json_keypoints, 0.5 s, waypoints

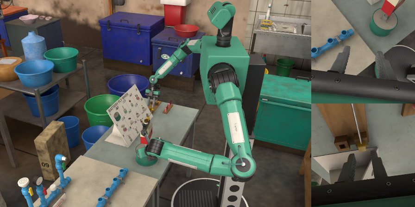R 467 -523 75, 12 36 -93, -94 33 1, 30. L 444 343 306, 30 -64 -70, -91 -42 -1, 50. Base. Camera 337 1480 1277, 4 -86 -51, -100 -5 0
{"right": {"points": [452.2, -565.9, 186.4, 490.3, -531.0, 75.2, 443.4, -514.4, 75.5]}, "left": {"points": [407.4, 420.3, 390.0, 412.1, 328.4, 305.3, 475.8, 358.1, 305.8]}, "base": [0.0, 0.0, 0.000]}

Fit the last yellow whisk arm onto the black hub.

{"right": {"points": [454.0, -560.4, 159.1, 492.2, -525.9, 47.9, 445.5, -508.8, 48.3]}, "left": {"points": [407.6, 420.2, 389.9, 412.3, 328.3, 305.3, 476.0, 358.0, 305.8]}}
